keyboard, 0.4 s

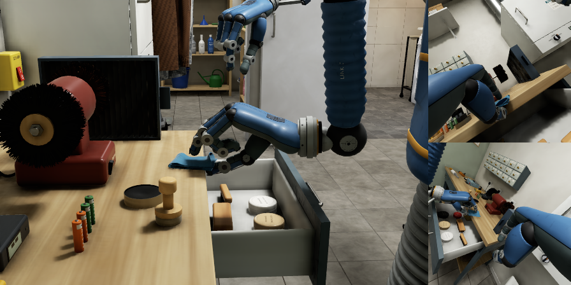R 70 184 1411, -18 97 -18, -71 -26 -66, 18, tips 26 44 198, 28 106 200, 11 70 119, -19 65 106. L -18 346 1026, -76 64 12, 64 76 -10, 15, tips 27 -46 198, 29 -104 200, 11 -70 120, -19 -64 106. Camera 1241, 0 29 96, 100 0 0

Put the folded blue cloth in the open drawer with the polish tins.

L> d3 r1 s1 x9 thumb -1 -6 0 index 0 6 0
